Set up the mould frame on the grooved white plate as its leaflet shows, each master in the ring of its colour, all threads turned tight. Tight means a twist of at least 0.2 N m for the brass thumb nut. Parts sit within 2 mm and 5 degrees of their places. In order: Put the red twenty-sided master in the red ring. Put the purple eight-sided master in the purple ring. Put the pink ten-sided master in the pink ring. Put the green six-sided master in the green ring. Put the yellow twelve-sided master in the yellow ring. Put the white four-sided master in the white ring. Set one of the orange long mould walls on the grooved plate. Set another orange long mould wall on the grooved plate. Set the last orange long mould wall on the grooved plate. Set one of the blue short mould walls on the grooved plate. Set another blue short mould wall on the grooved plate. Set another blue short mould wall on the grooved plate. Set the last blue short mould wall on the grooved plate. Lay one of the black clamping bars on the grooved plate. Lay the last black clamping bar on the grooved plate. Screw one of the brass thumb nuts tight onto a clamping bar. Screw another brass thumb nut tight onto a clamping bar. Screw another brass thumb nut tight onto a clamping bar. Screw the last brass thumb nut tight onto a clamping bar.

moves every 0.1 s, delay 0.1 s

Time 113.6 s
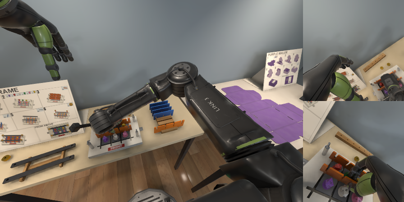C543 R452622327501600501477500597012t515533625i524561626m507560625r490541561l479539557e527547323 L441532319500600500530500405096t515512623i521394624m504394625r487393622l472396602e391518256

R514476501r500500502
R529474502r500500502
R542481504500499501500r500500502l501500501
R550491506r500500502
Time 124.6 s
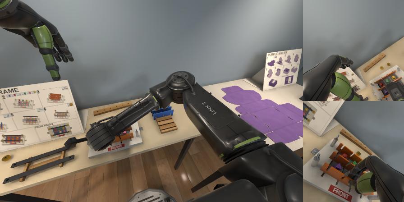C543 R456622315502600503474498597000t514539625i523554625m506555625r490543556l478542551e527555323 L441533319500600500530500405096t515512623i521394624m504394625r487393622l472396602e391518256

hold
Rt502509497i499495498m500496498
Rt501503499i500498499m500499499
Rt500499500i500501500m500501500
Rt500497500i500503500m500503500
Rt500495500i500505500m500505500
Rt500495500i500505500m500505500r500498504l500498504
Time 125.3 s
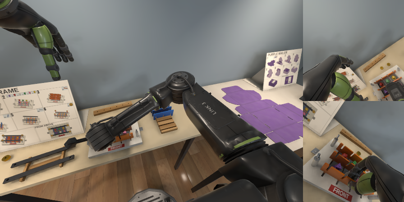C543 R456622315502600503474498597005t514536625i524556625m506557625r490543556l478542551e527555323 L441533319500600500530500405096t515512623i521394624m504394625r487393622l472396602e391518256

Rt501497500m500502500r500499503l500499503
Rr500498506l501498505
R501497500l500500503
R501491500l500500503
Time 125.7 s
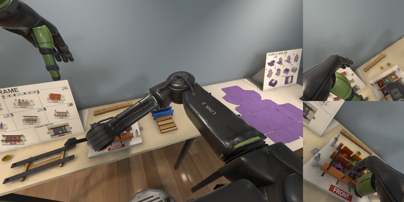C543 R456622315502600503474498597012t515533625i524560625m506560625r490541561l478540555e527555323 L441533319500600500530500405096t515512623i521394624m504394625r487393622l472396602e391518256

R502484501r500500502l500500502
R509477508r500500502
R517474518r500500502l501500501
R525481528499500500500r500500502l501500501
